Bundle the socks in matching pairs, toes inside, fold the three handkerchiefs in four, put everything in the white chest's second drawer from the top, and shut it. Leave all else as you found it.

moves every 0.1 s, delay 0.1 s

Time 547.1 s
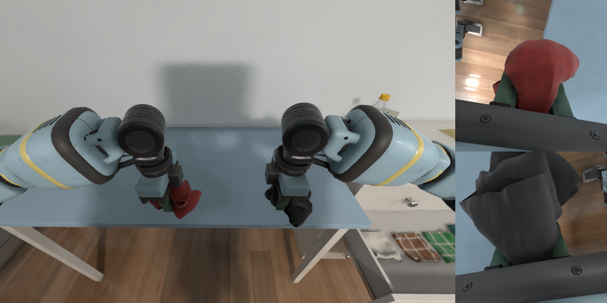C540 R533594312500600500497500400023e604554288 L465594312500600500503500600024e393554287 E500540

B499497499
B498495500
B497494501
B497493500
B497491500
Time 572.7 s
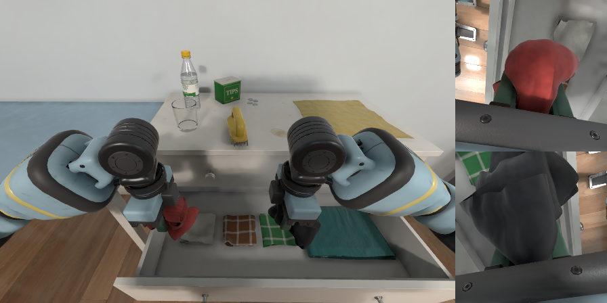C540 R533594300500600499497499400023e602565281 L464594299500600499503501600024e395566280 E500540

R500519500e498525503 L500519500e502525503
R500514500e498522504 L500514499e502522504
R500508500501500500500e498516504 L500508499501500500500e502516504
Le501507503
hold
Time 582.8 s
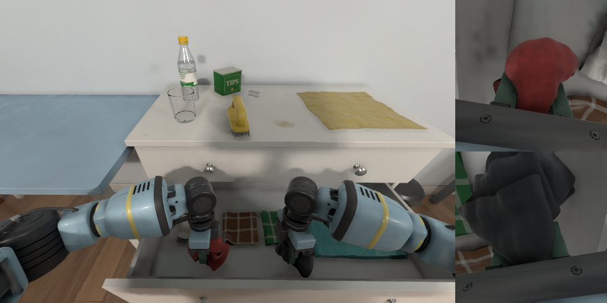C540 R545639296500596472513472405023e609578270 L483639297499596472501528596024e413579281 E500540

R492511500 L495511500
R493511499 L496511500e496501498
R493510499 L496510499
R496507500 L497506500
L499503500500500499500
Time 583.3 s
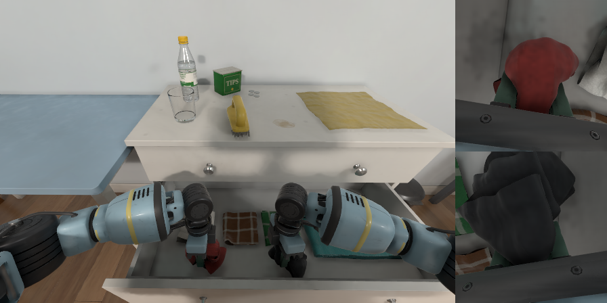C540 R540645296500596472513472405023e605581271 L481644296499596472501528596024e411581280 E500540

hold
hold
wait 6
R499500500
R497502500 L499502500
R496503500 L498503500
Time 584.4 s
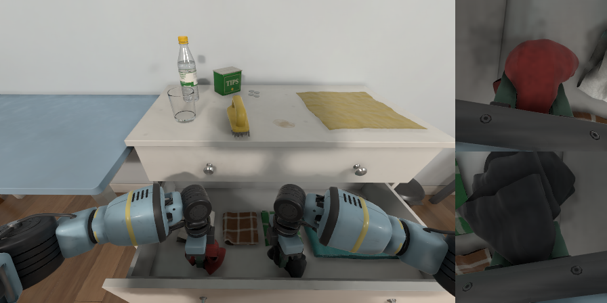C540 R540645296500596472513472405023e604582271 L481645296500596472501528596024e411581280 E500540

R496504500 L497504500
R496504500e497499503 L497504500
R496504500 L497504500
R496503500501500500500 L497504500
R496504499 L497504500
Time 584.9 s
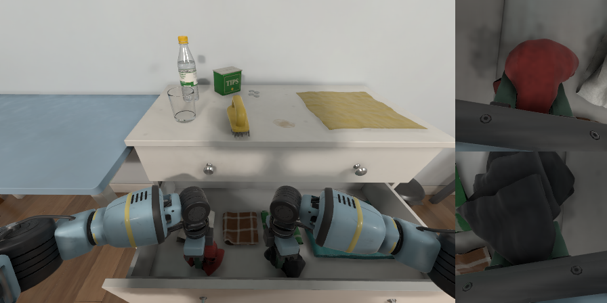C540 R538647296500596472513472405023e602582272 L479647296500596472501528596024e410582279 E500540

R495504500 L498504500
R495504500 L498503500
R496504500 L497503500
R496504500 L497504500
R496503501 L498504500
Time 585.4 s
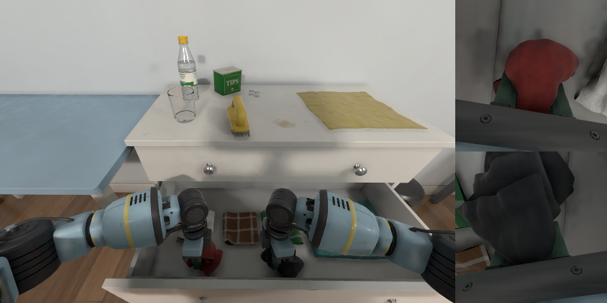C540 R535649296500596472513473405023e600583272 L478649296500596472501528596024e409582278 E500540

R496503500 L498504500500500501500
R496504500 L497504500
R495504500 L497504499
R495504500 L497504500
R496504500 L497504500
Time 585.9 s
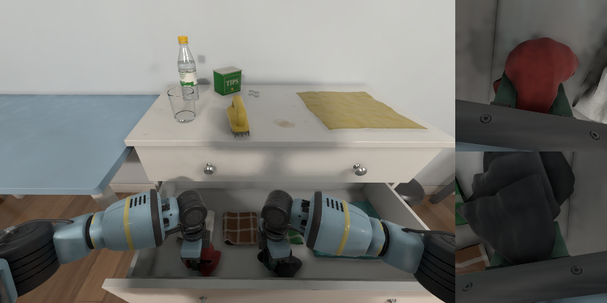C540 R533651296500596472513473405023e598584273 L476651296499596473501527596024e409583278 E500540

R496504500 L498504500
R496503500 L498503500
R496503500 L498503500
hold
hold
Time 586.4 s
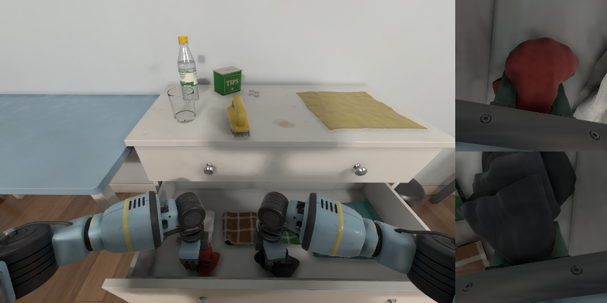C540 R531653296500596472513473405023e596586273 L475653296499596472501528596024e408584277 E500540

hold
hold
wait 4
R500500500500500501506 L500500500500499500506
hold
R500499500500500500500 L500499500500500500500
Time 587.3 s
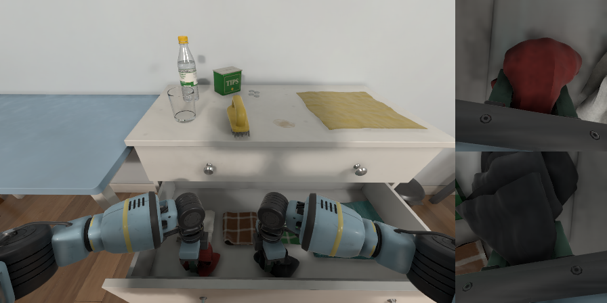C540 R531653296499596473513473405030e596586273 L475653296500596473500527596030e408584277 E500540

hold
R500500500500500500508 L500500500500500500507
R500500500 L500500500
R500499500500500500507 L500499500500500500507
hold
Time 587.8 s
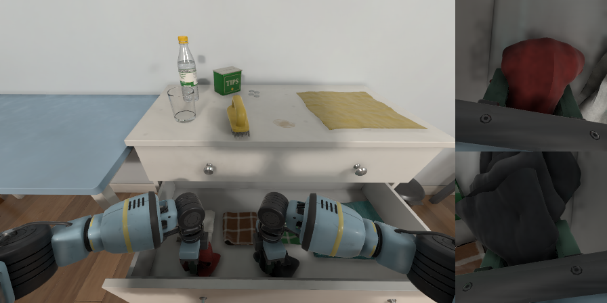C540 R531653296499596473513473405044e596586273 L475653296500596473501527596044e408584277 E500540

R500499500500500500508 L500499500500500500508
hold
hold
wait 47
R500500500500500500507 L500499500500500500507
R500499500
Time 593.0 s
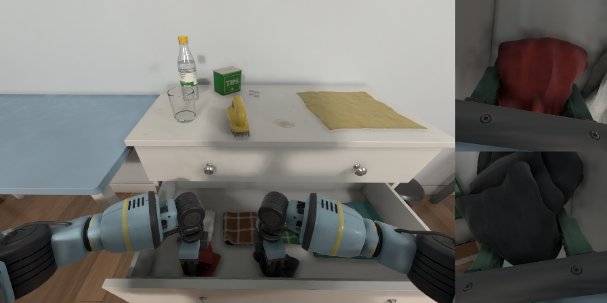C540 R531653296499596473513473405053e596586273 L475653296500596473501527596052e408584277 E500540

hold
hold
R500500500500500500508 L500500500500500500508
R500499500 L500499500
R500499500500500500508 L500499500500500500509
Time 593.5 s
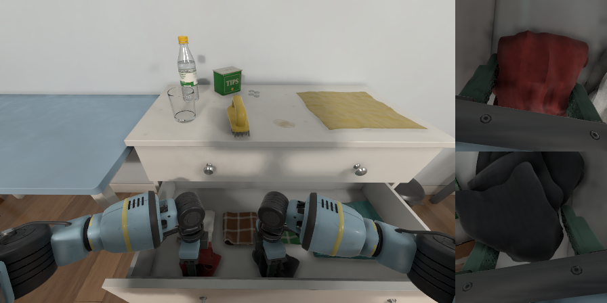C540 R531653296499596473513473405068e596585273 L475653296500596473501527596067e408584277 E500540

R500498500 L500498500
R500498500500500500508 L500498500500500500508
hold
R500499500500500500508 L500499500500500500507
R500499500 L500499500
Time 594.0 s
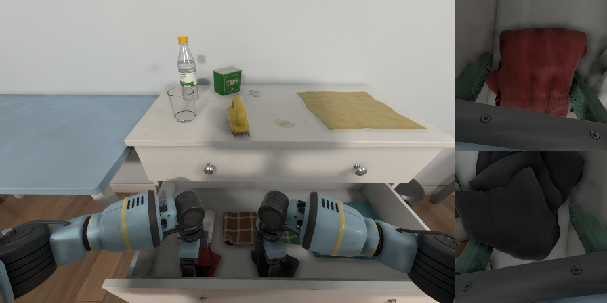C540 R531652296499596473513473405084e596585273 L475652296500596473501527596084e408583277 E500540

R500499500 L500498500
R500499500
R500498500 L500499500
R500496500 L500497501
R500494501 L500494501
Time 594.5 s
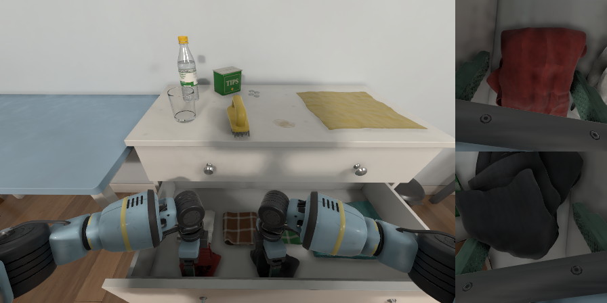C540 R531651296499596473513473405092e597585273 L475651296500596473501527596091e408583277 E500540

R500493501 L500492501
R500492501 L500492501
R500492501 L500493501
R500493501 L500493501
R501493501 L500492502
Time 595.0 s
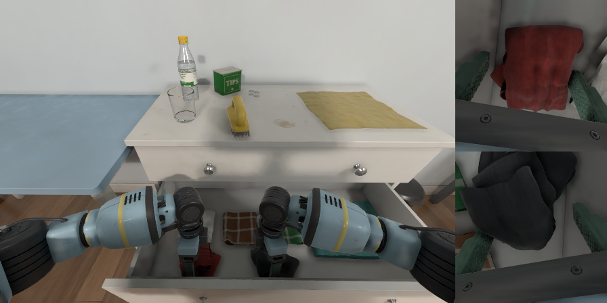C540 R531647296499596473513473405092e597584274 L475647297500596473501527596091e407582278 E500540

R501493501 L500492502
R500493501 L500493501
R500491502 L499492501
R501487502 L498487501e496491503
R503484502 L497484502
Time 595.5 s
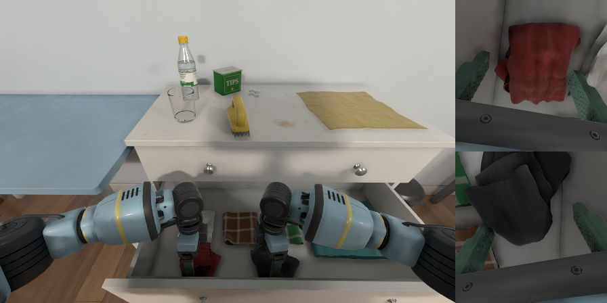C540 R531643297499596473513473405092e598582274 L475643298500596473501527596091e407580279 E500540

R504483502 L497483502
R503483502 L498483502
R503482502 L498482502
R503482502 L497482502
R503483502 L497483502
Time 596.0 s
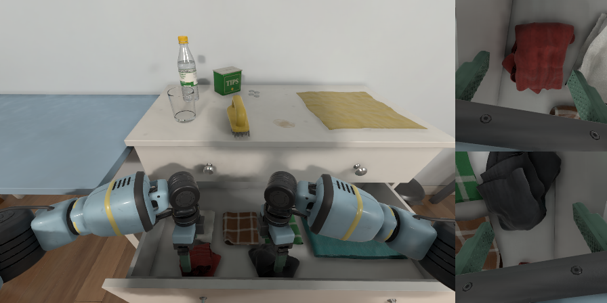C540 R533634298499596473513473405092e600578275 L474634299500596473501527596091e405575280 E500540

R502486501e503490503 L497486502
R501492501 L498492501
L500498500
hold
hold
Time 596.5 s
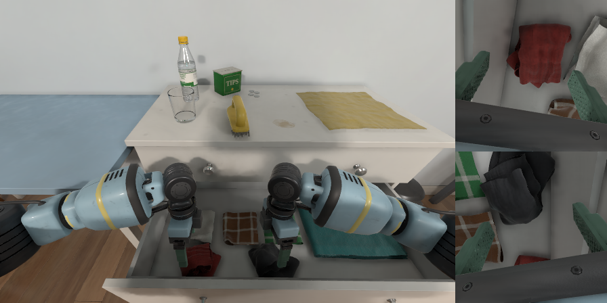C540 R534629299499596473513473405092e601575277 L473628299500596473501527596091e403573281 E500540

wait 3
R513488498502505499492 L495488500502500500500
R526475497505511498484 L491475500504500500500
R532469497506513497500 L489469499504500500500
R532470496505513497492 L489470499504500500500
R532470496505513498500 L488470500504500500500
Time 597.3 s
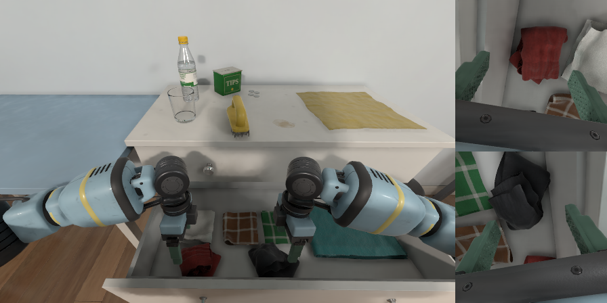C540 R542620298499598478500478402076e610571273 L470620299500597477501523597091e399569280 E500540

R532470496505513497492 L489470500504500500500e486482498
R532470497505513497500 L489470499505500500500
R531473496505514497493 L488472499504500500503
R532484491504515498500 L487481498503500500500
R534497486503516500494 L485490498503499500500
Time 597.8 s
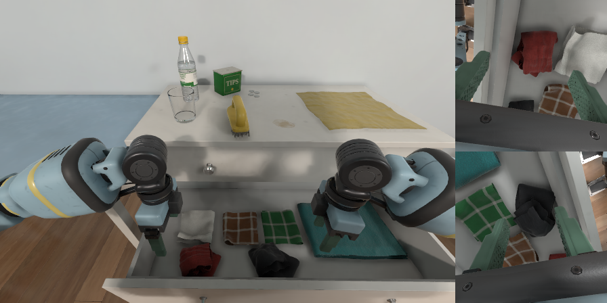C540 R559604295499599489475489404053e625561263 L463604299500599485501515599094e392560279 E500540

R534504483503517501500 L484494497502498500500
R533504483503518500493 L485495496502498500504
R533504483502518500500 L484496496502499500500
R534504484502517501493 L484496497502499500500
R534504484503517501500 L484495497502499501500
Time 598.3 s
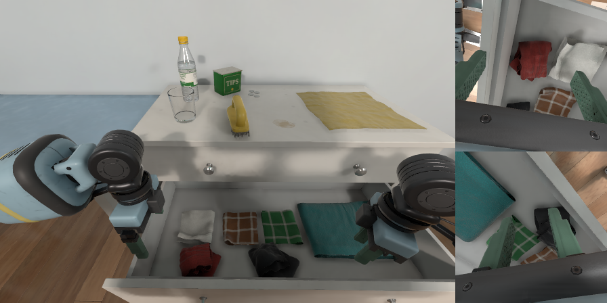C540 R577605287497600495445494416040e639556242 L455600297501599490498510599098e384558273 E500540

R534504483503518500493 L484495496502499501505
R534504483503517500500 L484495496502498500500
R534503484502517500493 L484495497502498500500
R534503484502517501500 L485495497502499500500
R534504484503518501493e501475458 L485495497502499500504
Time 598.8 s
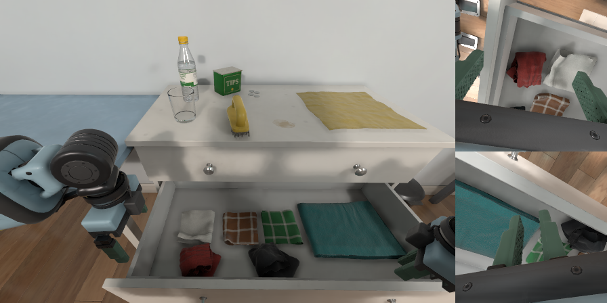C540 R596607278496600502422498438019e646544218 L446598295500600494495506600103e377556267 E500540

R534504483503518500500 L484495496502499500500
R535504483503517500496 L483495496503498500500
R535504483502517500500 L484495496
R532505485503517500500 L486495497502499501500
R520513491505514501500 L491497498
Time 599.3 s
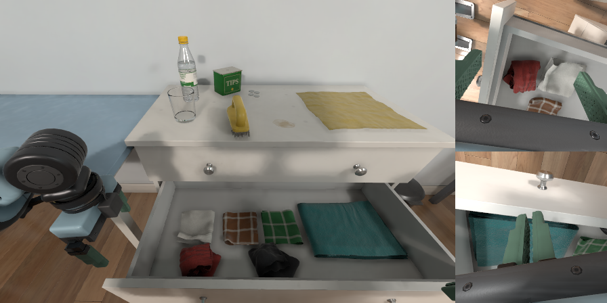C540 R614609268497600508406500466006e645530197 L438595293501600498493502600107e370554259 E500540

R507523496507510501500
R500528499508509501500e500503497
R499528500508509501500
R499527500508509501500
R500527499508508501500
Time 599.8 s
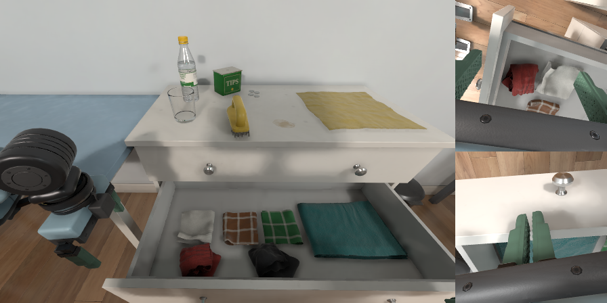C540 R619620266498598521401501487006e643528192 L435594293500600500493500600107e369553257 E500540

R500527499508508501500
R500525499508508501500
R499515500505505501500
R500505500
hold
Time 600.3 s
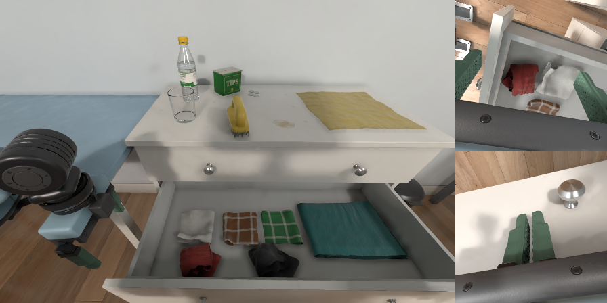C540 R619633266500594534400500501006e644532194 L435594293500600500493500600107e369553257 E500540

hold
R500500502
R500500504
R500500505
R500500505
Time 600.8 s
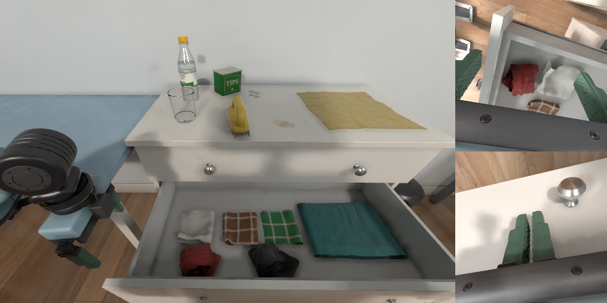C540 R619633267500594534400500501006e644532194 L436594293500600500493500600107e369553257 E500540

R500500505
R500499505500501499500
R500499505
R500500505
R500500505
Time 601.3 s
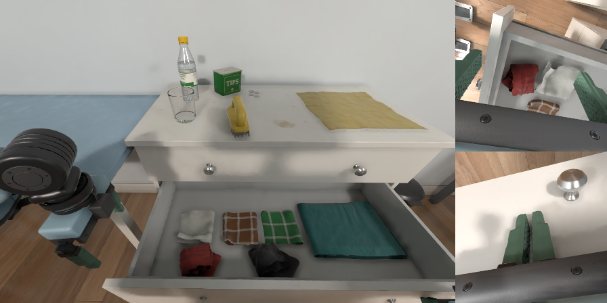C540 R619633269501594534400501502006e645533196 L436594293500600500493500600107e369553257 E500540

R500500507
R500500512502499500500
R500501517504499500500
R500501519506500500500
R500501520506500500500
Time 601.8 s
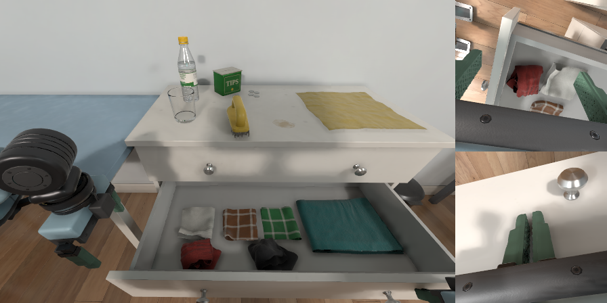C540 R619633274501593537400501501006e646535199 L436594293500600500493500600107e369553258 E500540

R500501519505500500500
R500501518505500500500
R500501518505500500500
R500501518505500500500
R500501518505500500500
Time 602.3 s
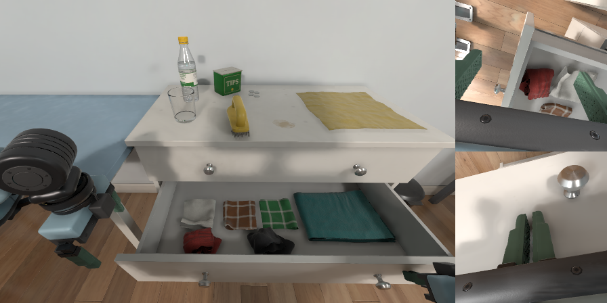C540 R619633284501589545400501502006e646538203 L436594293500600500493500600107e369553257 E500540

R500501518505499500500
R500501518504499500500
R500501518504500500500
R500501518505500500500
R500501518505500500500
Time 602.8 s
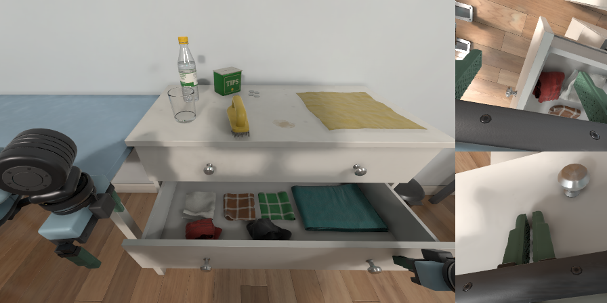C540 R619634293501585553400501501006e646542208 L436594293500600500493500600107e369553257 E500540

R500501518505500500500
R500501517505500500500
R500501517505500500500
R500501517504500500500
R500502517504500500500
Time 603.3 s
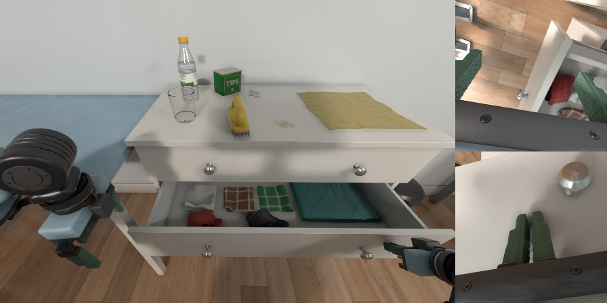C540 R620634302502580560400501501006e646545212 L436594293500600500493500600107e369553258 E500540

R500502517504500500500
R500501517503500500500
R500501517503500500500
R500501518503500500500
R500501517503500500500
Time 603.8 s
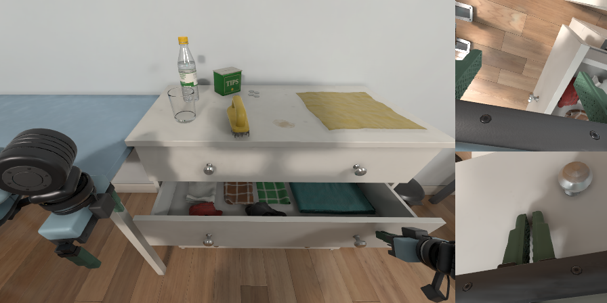C540 R620634311502576565400501501006e646548218 L436594293500600500493500600107e369553257 E500540

R500501517503500500500
R500501517503500500500
R500501517503500500500
R500502517504500500500
R500502517504499500500
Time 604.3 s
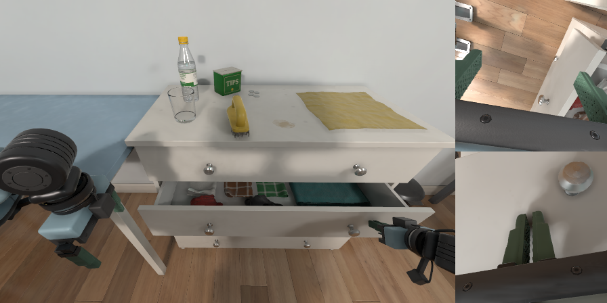C540 R620634319502572570400501502006e645551223 L436594293500600500493500600107e369553257 E500540

R500501517503499500500e497504513
R500501517503500500500
R500501517503500500500
R500501517503500500500
R500501517503500500500
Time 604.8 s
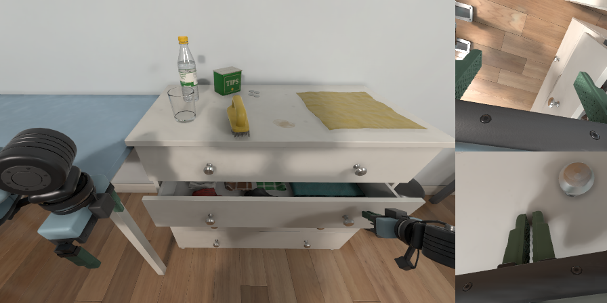C540 R620635328501567574400501501006e644554228 L436594293500600500493500600107e369553257 E500540

R500501517503500500500
R500501517503500500500
R500501517503500500500
R500502515503500501500
R500501510502500500500
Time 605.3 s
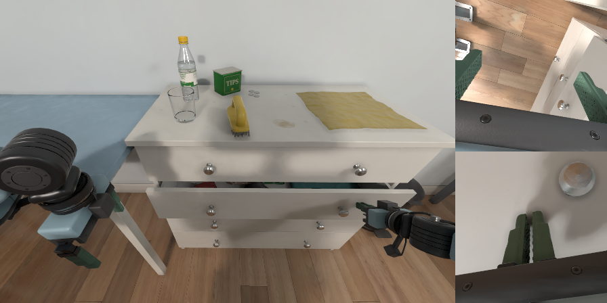C540 R620635337501563578400501501006e642558234 L436594293500600500493500600107e369553257 E500540

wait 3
R500500501
R500500503
R501500504
R501500505
R501500505
